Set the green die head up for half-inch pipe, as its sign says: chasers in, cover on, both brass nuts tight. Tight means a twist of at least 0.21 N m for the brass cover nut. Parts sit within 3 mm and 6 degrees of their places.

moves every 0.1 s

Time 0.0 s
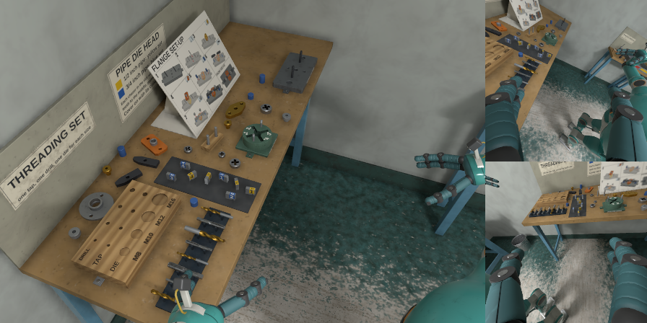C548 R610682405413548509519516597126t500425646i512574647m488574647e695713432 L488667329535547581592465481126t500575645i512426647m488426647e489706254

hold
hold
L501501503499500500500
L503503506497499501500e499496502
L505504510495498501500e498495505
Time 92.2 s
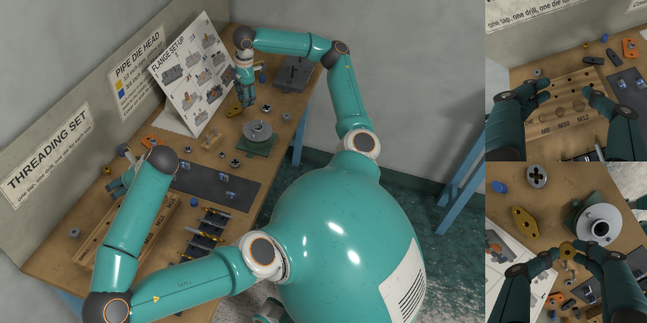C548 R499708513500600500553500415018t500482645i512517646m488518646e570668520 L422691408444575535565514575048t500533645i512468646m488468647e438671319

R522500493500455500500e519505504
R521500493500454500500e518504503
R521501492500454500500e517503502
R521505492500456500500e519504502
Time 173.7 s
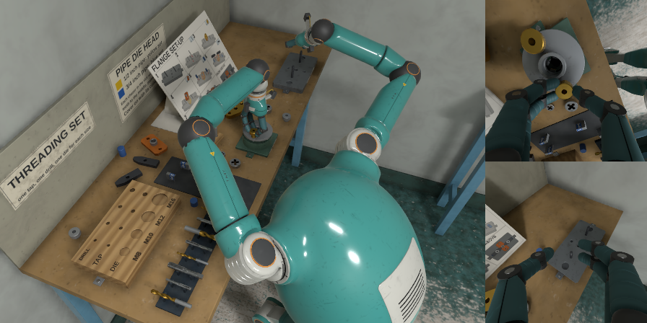C548 R549692576482564574597499525037t500473645i512526646m488526646e626679509 L508718487500600500551500414018t500517645i512482646m488481646e468664424

L499500500499555500500t500485494m500512496
L499500500500556500500
L499501500500556500500e496508501
L499501501500555500500e499502500
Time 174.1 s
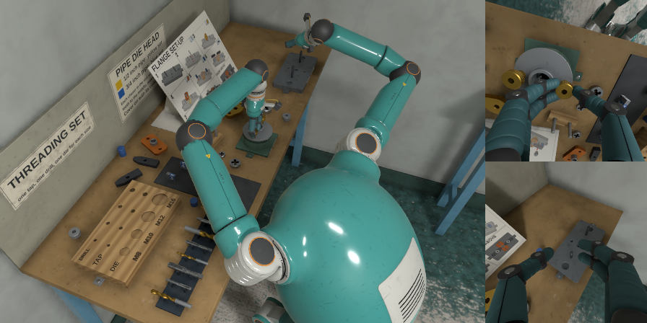C548 R548692576482564574597498525037t500473645i512526646m488526646e626679509 L507718487500600500471500404018t500517645i512482646m488481646e467668425

L500500501500555501500
L500500501500556500500e498507502
L500501502500556500500
L501501502500556500500
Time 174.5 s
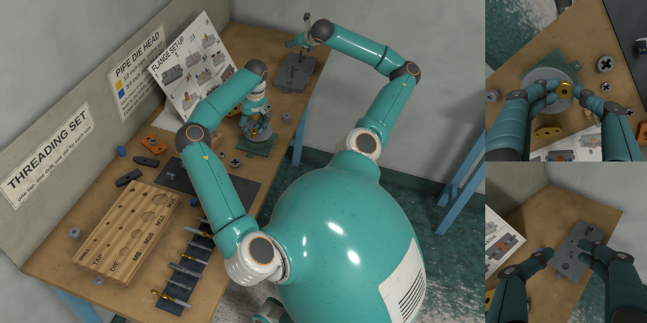C548 R548692576482564574597499525037t500473645i512526646m488526646e626679509 L506718487500600501410500457018t500517645i512483646m488482646e466670425

L501501502500556500500e500507503
L501501502500556500500
L502500502500555500500
L502501502500555500500e501506503
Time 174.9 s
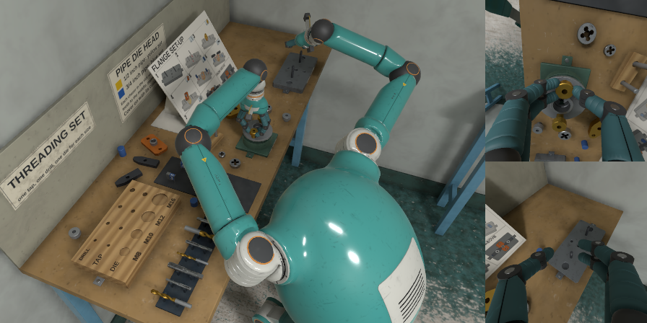C548 R548692576482564574597499525037t500473645i512526646m488526646e626679509 L506718488500600500407500538018t500517645i512483646m488482646e465674427

L503501501500556500500
L503501501500556501500
L503501501500556500500e502504503
L504501500500556500500
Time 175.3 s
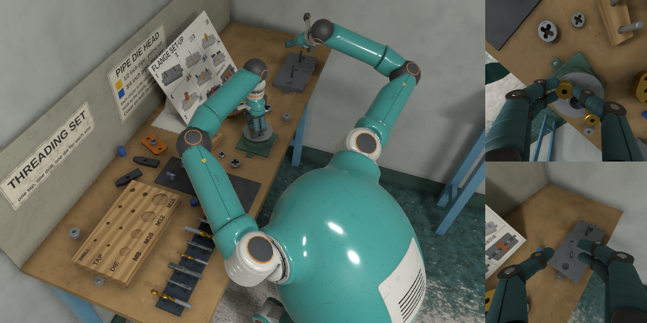C548 R548692576482564574597499525037t500473645i512526646m488526646e626679509 L506718488500600500466500594018t500517645i512483646m488482646e466676428

L504501500500556500500
L504501500500552500500
L503501500500533500500
hold
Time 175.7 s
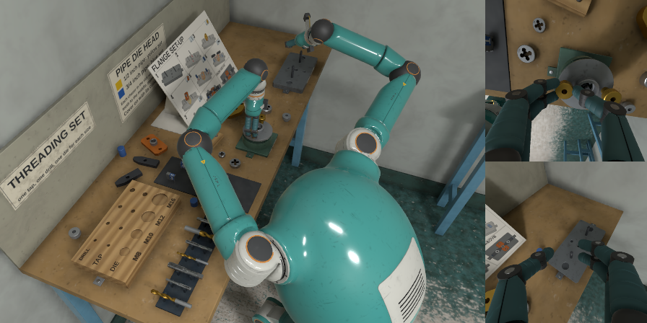C548 R548692576482564574597498525037t500473645i512526646m488526646e626679509 L507718489500600500525500597018t500517645i512482646m488482646e466678428

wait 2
Lt500492497i500506498m500506498
L503501499500498500500t500499500i500501500m500501500
L502501499500491500500t500502500i500499500m500499500e501496500
L502501500500482500500t500503500i500497500m500497500
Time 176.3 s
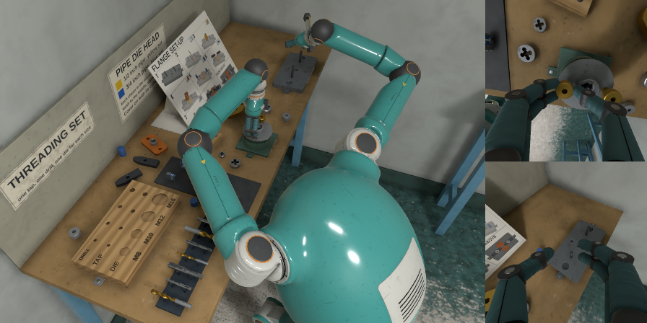C548 R548692576482564574597498525037t500473645i512526646m488526646e626679509 L507718488500600500520500598021t500519646i512481646m488481646e466678428

L501500500500466499500t500503500i500496500m500496500
L500500500500451499500e500495499
L499500500500445500500m500499500
L499500499500445500500t500502500i500501500
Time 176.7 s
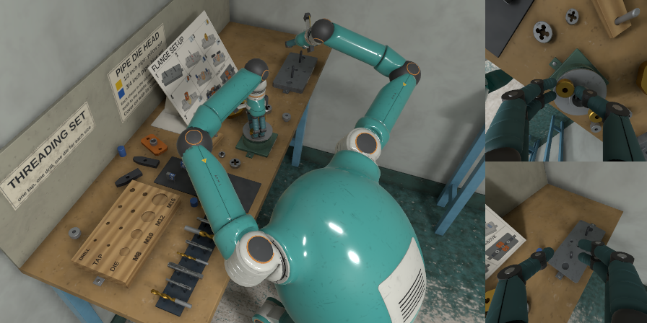C548 R549692576482564574597499525037t500473645i512526646m488526646e626679509 L507718488500600500457500590027t500521646i512478646m488477646e466676428

L499500499500445499500t500502500i500501500e499492497
L499500499500444499500i500501500
L499500499500444500500t500501500i500499500
L500500499500444500500
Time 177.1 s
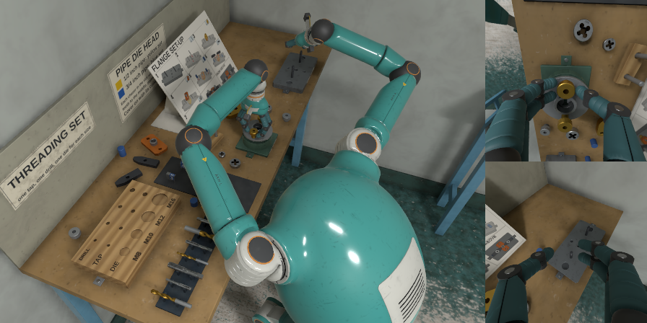C548 R548692576482564574597499525037t500473645i512526646m488526646e626679509 L507719488500600500404500529028t500523646i512478646m488478646e466674427

L500500500500444500500m500499500e501492497
L500500499500445500500
L500500499500445499500
L500500499500444499500e501492497
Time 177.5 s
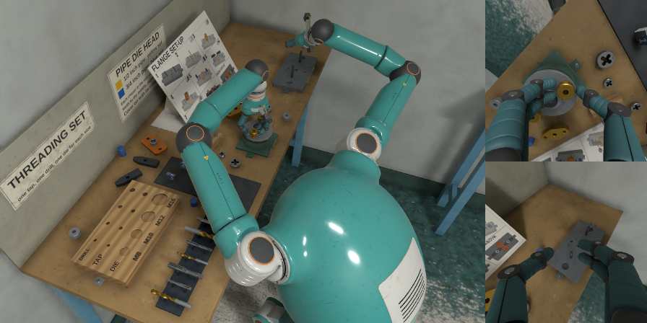C548 R549692576482564574597499525037t500473645i512526646m488526646e626679509 L507718488500600500414500449029t500524646i512477646m488477646e466671426

L500500499500444500500
L501500500500448500500
L501500500500468500500e502494498
L500500500500489500500
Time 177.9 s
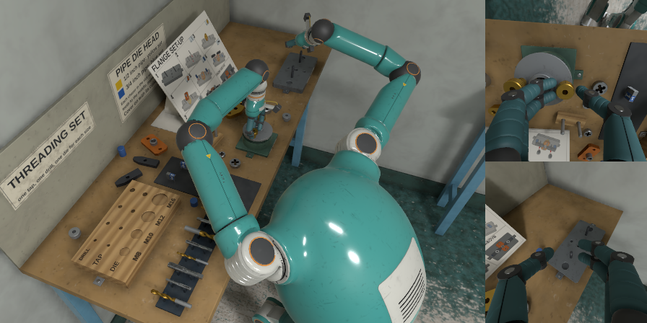C548 R549692576482564574597499525037t500473645i512526646m488526646e626679509 L507718487500600500467500406029t500524646i512478646m488477646e467667425

L500500500500498500500
L500500500
hold
Lt500496500i500503500m500503500
Lt500495500i500504500m500504500
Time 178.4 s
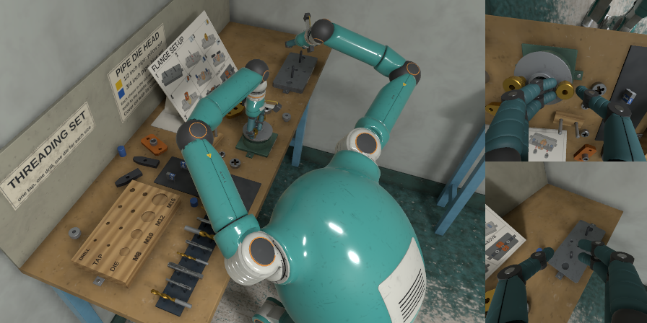C548 R548692576482564574597499525037t500473645i512526646m488526646e626679509 L507718487500600500469500405028t500523646i512478646m488477646e467667425

L499500500500501500500t500495500m500504500
L499500500500502500500t500495500i500504500m500504500
L499500501500504500500t500500499i500504500m500504500
L499500501500510500500t500496499i500502500m500502500
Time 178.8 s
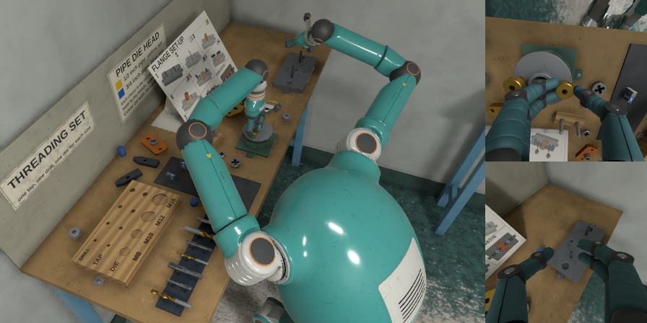C548 R548692576482564574597499525037t500473645i512526646m488526646e626679509 L507718487500600500465500406021t500519646i512481647m488481647e467667425

L499500501500517500500t500490496i500506498m500506498
L500500500500528500500t500484494i500509497m500509497
L500500501500536500500t500487495i500508497m500507497e499504501
L500500501500539500500i500508497
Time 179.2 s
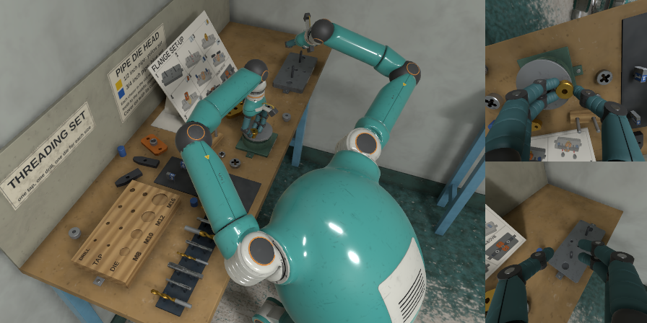C548 R548692576482564574597499525037t500473645i512526646m488526646e626679509 L507718488500600500432500426019t500518645i512482646m488482646e466669425

L500500501500540500500t500486495i500510497m500508497
L500500501500538500500t500485494i500511496m500509497
L500500501500533500500t500484494m500510497e500502501
L501500501500526500500
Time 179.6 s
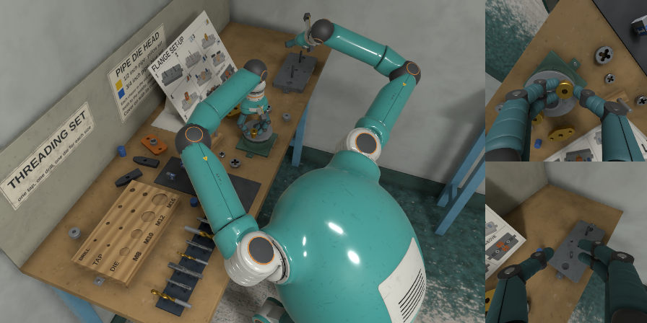C548 R548692576482564574597499525037t500473645i512526646m488526646e626679509 L506718488500600500404500473019t500518645i512482646m488482646e466672426

L501500501500519500500
L501500501500510500500
hold
hold
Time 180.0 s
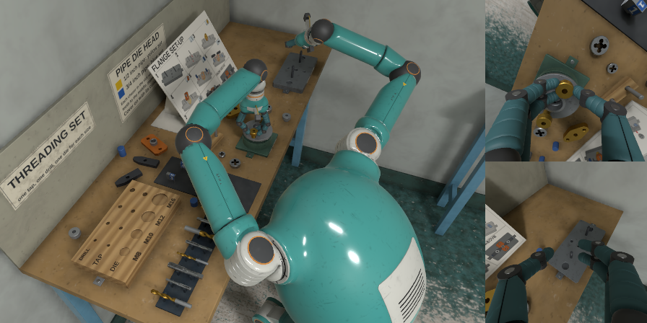C548 R548692576482564574597499525037t500473645i512526646m488526646e626679509 L506718488500600500400500490020t500519645i512481646m488482646e466672426

Lt500488495i500509497m500507497
Lt500496498i500503499m500502499
Lt500501500i500499500m500499500
Lt500502500i500498500m500498500
L500499500
L500495500
L501492500
L501494500
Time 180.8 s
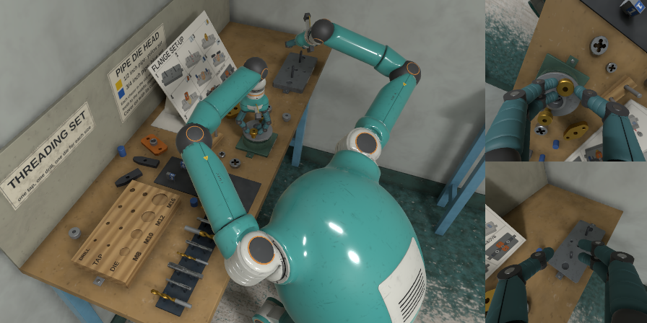C548 R548692576482564574597499525037t500473645i512526646m488526646e626679509 L507717488500600500401500490024t500521646i512480646m488481646e466671426

Li500501500
hold
Lt500501500i500500501
Li500499500
Lm500499501
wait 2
Lt500495500i500504500m500505500
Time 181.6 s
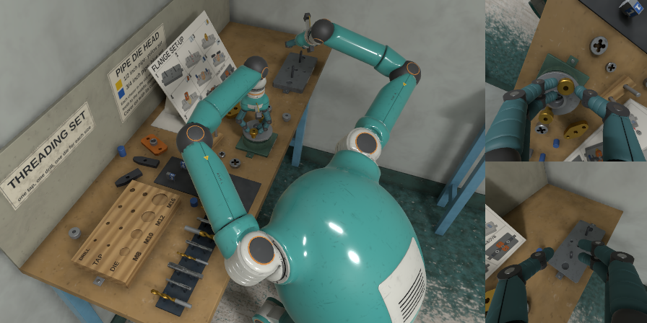C548 R548692576482564574597499525037t500473645i512526646m488526646e626679509 L507716488500600500401500490025t500522645i512479646m488480647e466671426

hold
Lt500495500i500504500m500506500
Lt500501500i500505500m500505500
Lm500501500
Lt500494498i500502499m500504498
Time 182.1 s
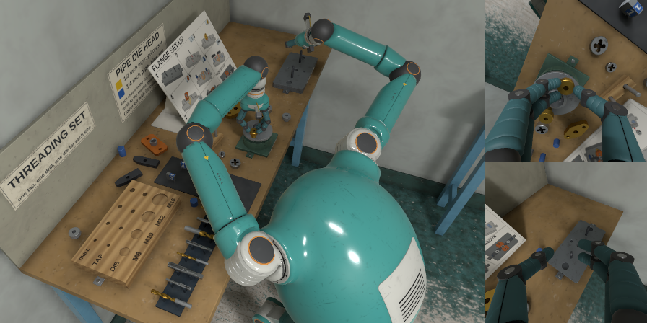C548 R549692576482564574597499525037t500473645i512526646m488526646e626679509 L507716488500600500401500490018t500520646i512485647m488485647e466671426

Lt500491497i500502499
hold
Li500502499m500503499
Li500503499m500504499
Lt500497500m500505499
Lt500496499i500504499
Lt500495498m500506498
Lt500494498i500505498
L499501500t500494497i500506498m500507497
L499502500t500493497m500508497
L499505500t500492496i500507497
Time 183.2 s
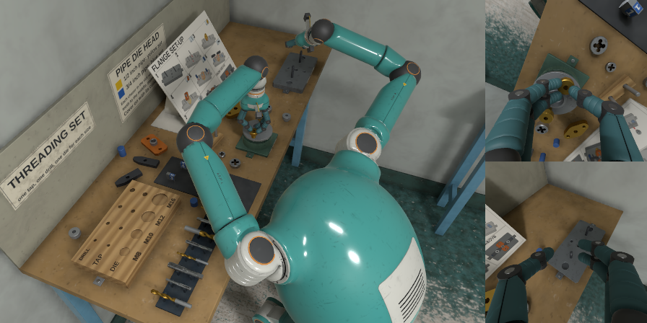C548 R549692576482564574597499525037t500473645i512526646m488526646e626679509 L507716488500600500401500490009t500512644i512486646m488487646e466671426

L499508499500501500500t500491496i500508497m500509496
L499511499500502500500t500490496m500510496
L499513500499504500500i500509497
L500514500499506501500t500489495i500510496m500511495
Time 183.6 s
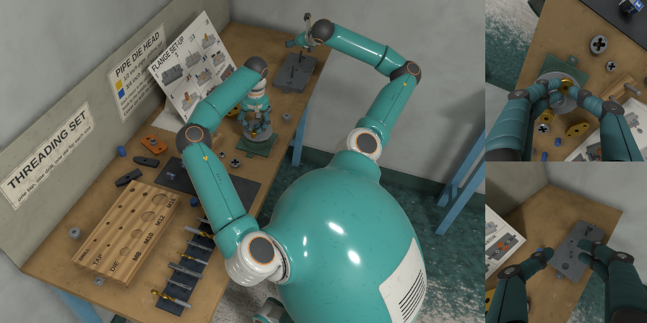C548 R549692576482564574597499525037t500473645i512526646m488526646e626679509 L507716488500600501400501493009t500512643i512485646m488486646e466671426

L500515500499509501500t500488495i500511496m500512495
L499515500499513500500
L499515500498514500500t500486494i500512495m500513495
L499515500498512500500m500514495
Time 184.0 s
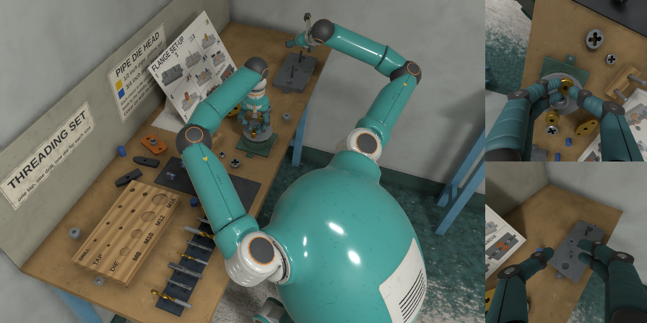C548 R549692576482564574597499525037t500473645i512526646m488526646e626679509 L507716488500600502400500509009t500512643i512485645m488486646e466672426

L499514500499511500500t500485493i500513495
L499514500499511500500t500484493i500514495m500515494
L499514500498510500500e499505501
L499514500498509500500t500483492i500515494m500516493
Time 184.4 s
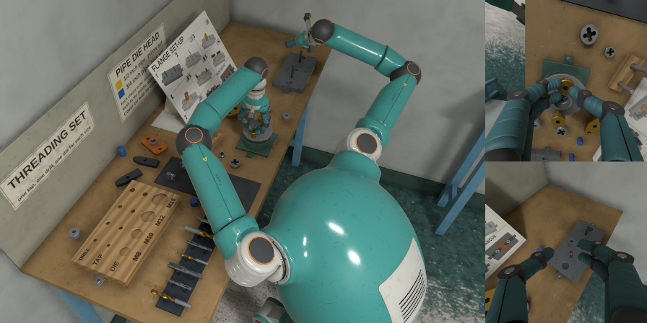C548 R549692576482564574597499525037t500473645i512526646m488526646e626679509 L507716488500600502403500524009t500512643i512485645m488486646e466672426

L499514500499507500500
Lt500481491i500516493m500517492
hold
hold
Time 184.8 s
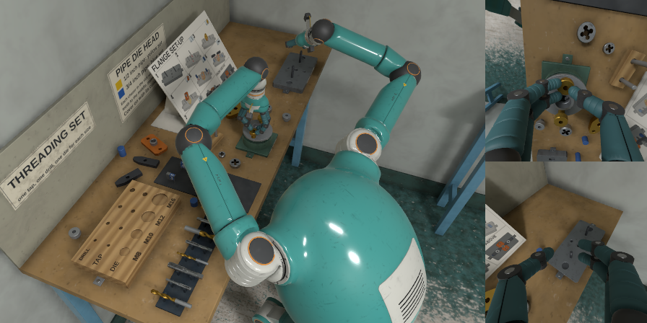C548 R549692576482564574597499525037t500473645i512526646m488526646e626679509 L507716488500600502404500529009t500512643i512485645m488486646e466672426

L499515500498507500500
L499515500498514500500
L499515500498515500500
L500515500498512500500
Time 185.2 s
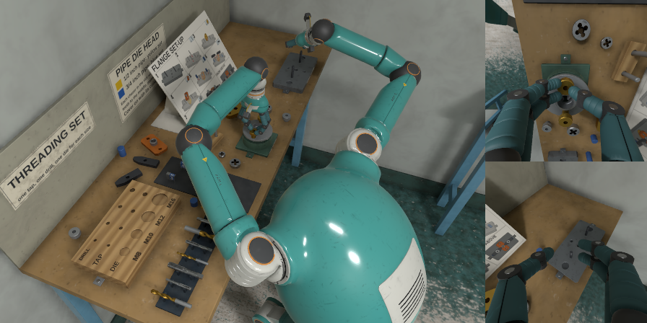C548 R549692576482564574597499525037t500473645i512526646m488526646e626679509 L507716488500600502409500543009t500512643i512485645m488486646e466673427

L500515500499510500500
L499515500499509500500
L499515500498506500500
hold
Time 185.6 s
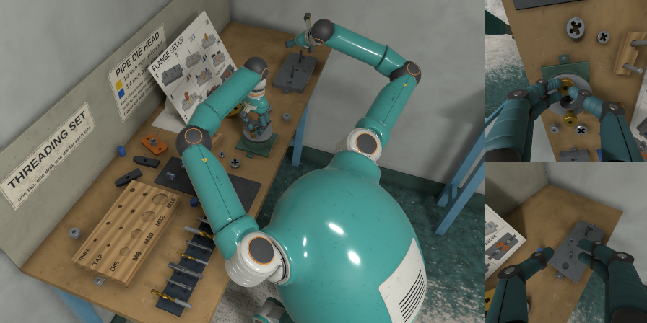C548 R549692576482564574597499525037t500473645i512526646m488526646e626679509 L507716488500600502415499552009t500512643i512485645m488486646e466674427

hold
L500515500499508500500
L500515500499514500500
L499515501498515500500
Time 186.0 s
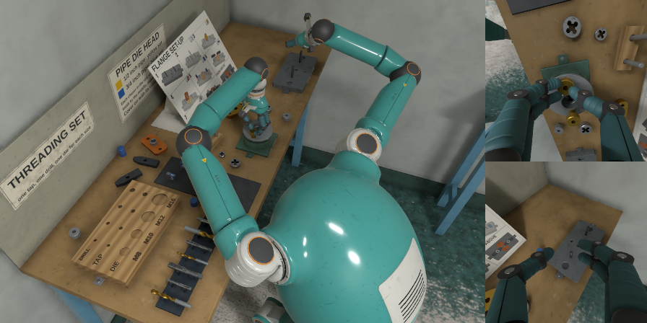C548 R549692576482564574597499525037t500473645i512526646m488526646e626679509 L507716488500600502420499560009t500512643i512485645m488486645e465674427

L499515501498513500500
L500515500498511500500e499505501
L500515500499509500500
L500515500499506501500
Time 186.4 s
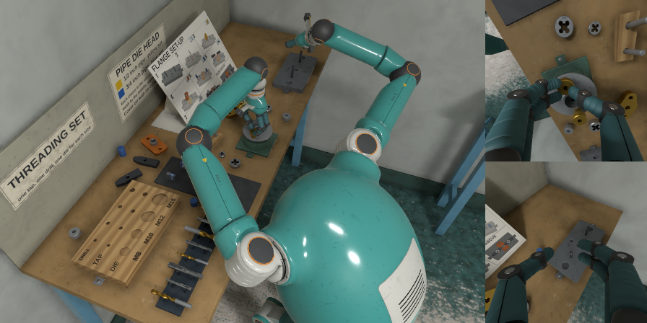C548 R549692576482564574597499525037t500473645i512526646m488526646e626679509 L507716488501600502430499571009t500512643i512485645m488486645e466674427

hold
L499515501498502500500
hold
hold
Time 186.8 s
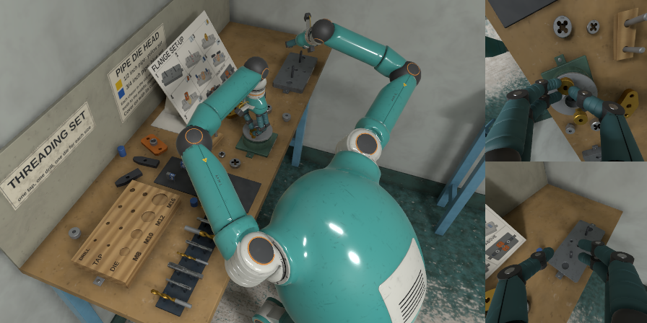C548 R549692576482564574597499525037t500473645i512526646m488526646e626679509 L507716488500600502431499573009t500512643i512485645m488486645e466674427

L499515500498505500500
L499515500498509500500
L499515500499510500500
L499515500499509500500
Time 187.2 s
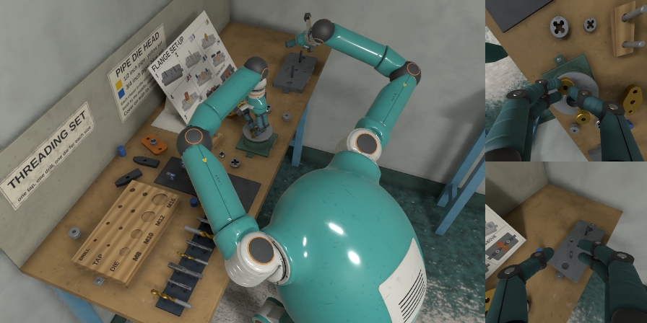C548 R549692576482564574597499525037t500473645i512526646m488526646e626679509 L507716488501600502438499578009t500512643i512484645m488487645e466674427

L499515500498506500500
hold
hold
L499509500i500518493m500517493
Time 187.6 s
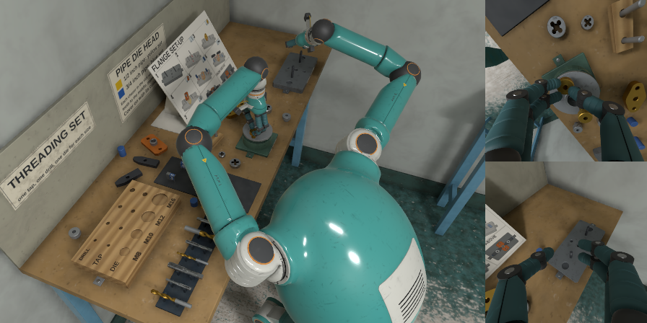C548 R549692576482564574597499525037t500473645i512526646m488526646e626679509 L507716488501600502441499581009t500512642i512484645m488487645e466675427

L498503500t500489495i500511496m500510496
L498497500t500505501i500498500m500496500
L498491500t500516503i500489501m500486501
L498485500t500519503i500487501m500484501
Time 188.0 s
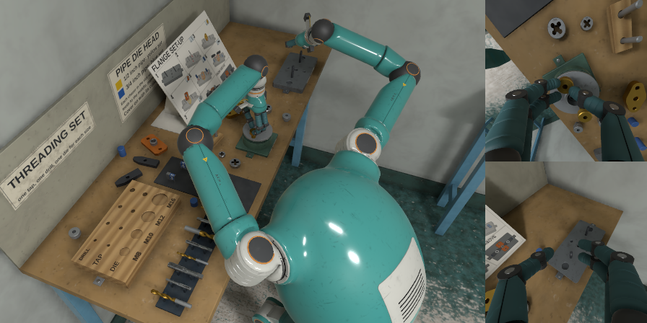C548 R549692576482564574597499525037t500473645i512526646m488526646e626679509 L507715488501600500441500581016t500516643i512482646m488483646e467674427

L499484499t500514502m500488501
L495489495501501502500t500506500i500495500
L488494488502502503500t500501500m500499500
L478495477503502505500e474491481
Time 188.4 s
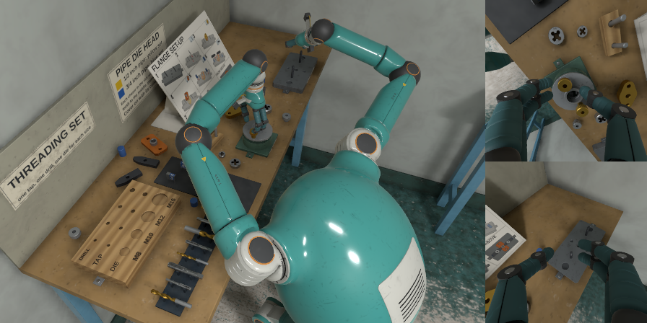C548 R549692576481564574597499525037t500473645i512526646m488526646e626679509 L504709486498600502443497582040t500529645i512472646m488472647e464671425

L468494468503503507500e466481467
L463492462504504508500e464480461
L461491460504504508500e464487459
L460491460504504509500e467492458
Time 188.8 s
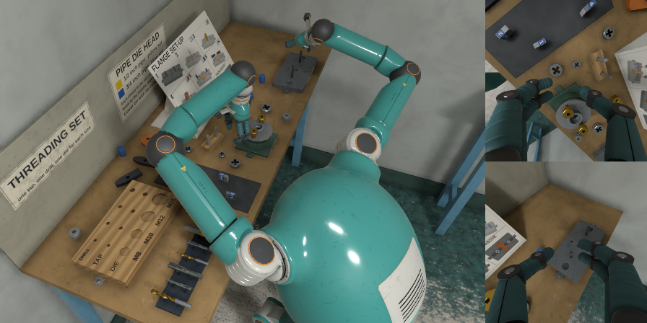C548 R549692576481564574597499525037t500473645i512526646m488526646e626679509 L488706471487599509448485584040t500529645i512472646m488472647e449664409

L460492460504504509500e470495457
L460492459503504509500e473495454
L460491459503504509500e478488446
L460491460503504509500e482489444
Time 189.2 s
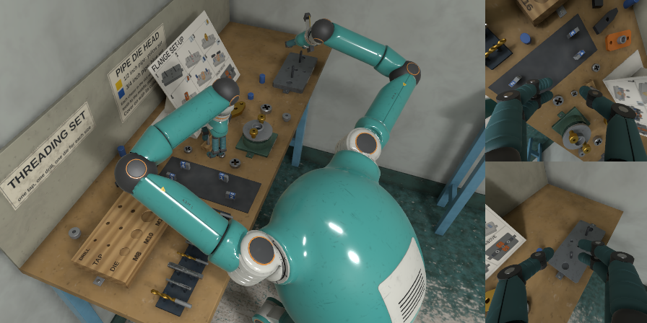C548 R548692576481564574597499525037t500473645i512526646m488526646e626679509 L470702453474595517456473586040t500529645i512472646m488472647e437661388

L460491460504504510500e484497445
L460491460504504510500e486504445
L460491460503504510500e489507443
L459491460503503510500e493509441
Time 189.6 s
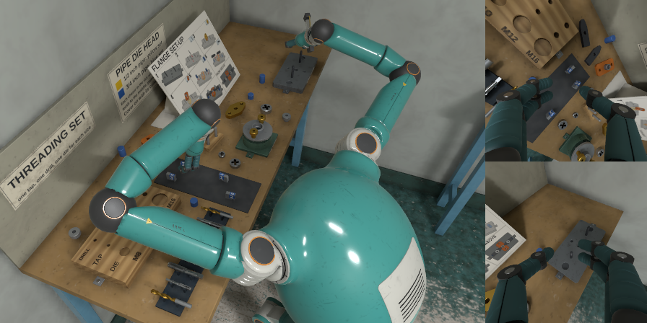C548 R548692576482564574597499525037t500473645i512526646m488526646e626679509 L452698436461589525467461586040t500529645i512472646m488472647e430661363

L460491460503503510500e497512439
L460492460503503510500e503514438
L460492460503503510500e509515438
L462492463503503509500
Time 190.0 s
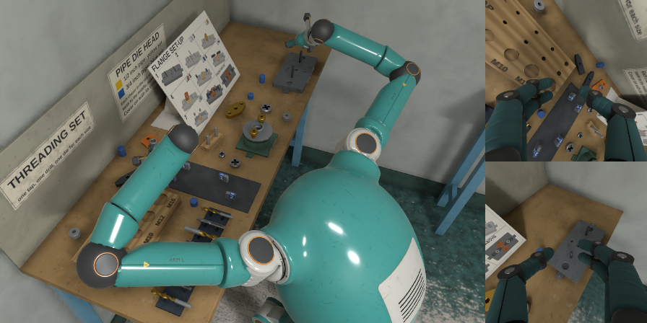C548 R548692576481564574597499525037t500473645i512526646m488526646e626679509 L434694419450581532477452585040t500529645i512472646m488472647e431667336

L466493467502503508500
L476495476501502506500
L486497486501501504500
L494498494
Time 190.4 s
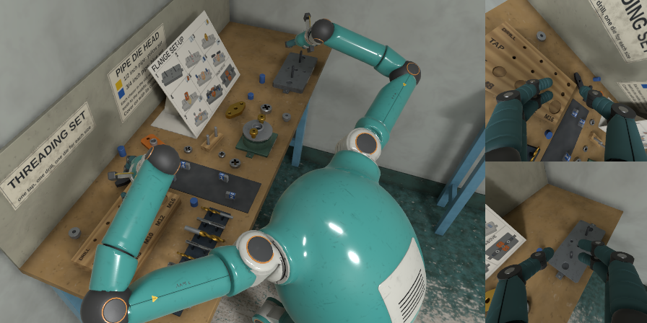C548 R548692576481564574597499525037t500473645i512526646m488526646e626679509 L423692408444575536485448584040t500529645i512472646m488472647e437672319

L498500498500500501500
hold
hold
L500500501
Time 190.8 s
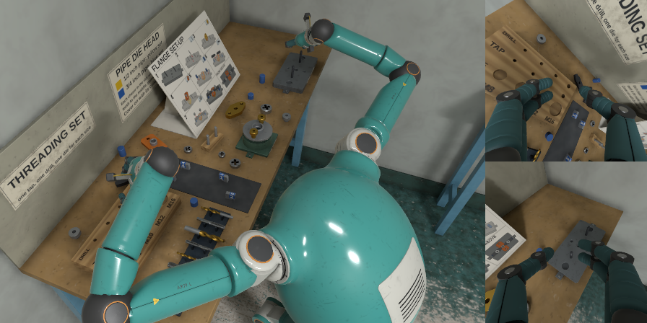C548 R548692576482564574597499525037t500473645i512526646m488526646e626679509 L422692408443574536485448584040t500529645i512472646m488472647e437672318

hold
hold
hold
hold
